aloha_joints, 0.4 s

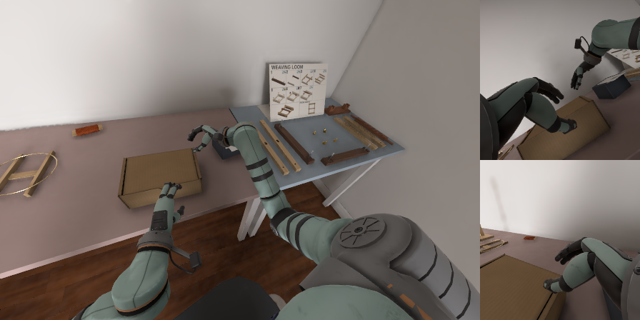R joints 33 17 10 108 67 -83 56, 598 -177 136, 22 73 -65, 98 -15 16, 41, tips 13 11 105, 18 62 105, 3 66 105. L joints 38 23 -63 130 -12 -79 97, 423 -67 122, 57 -48 -66, -69 15 -71, 45, tips 13 -10 105, 17 -68 106, 4 -68 105. Torso joints 192. Base. Camera 176 -49 531, 52 -44 -73, -54 -83 11
[0.661, 0.406, -1.102, 2.268, -0.213, -1.373, 1.685, 0.56, 0.013, -0.010, 0.105, 0.017, -0.068, 0.106, 0.004, -0.068, 0.105, 0.568, 0.290, 0.173, 1.890, 1.172, -1.440, 0.981, 0.50, 0.013, 0.011, 0.105, 0.018, 0.062, 0.105, 0.003, 0.066, 0.105, 0.192, 0.000, 0.000, 0.000]

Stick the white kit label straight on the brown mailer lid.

[0.661, 0.407, -1.103, 2.266, -0.215, -1.371, 1.687, 0.57, 0.013, -0.010, 0.105, 0.017, -0.069, 0.106, 0.004, -0.068, 0.105, 0.423, 0.276, 0.215, 2.063, 1.005, -1.328, 0.792, 0.36, 0.012, 0.017, 0.105, 0.018, 0.059, 0.105, 0.003, 0.059, 0.105, 0.193, 0.000, 0.000, 0.000]
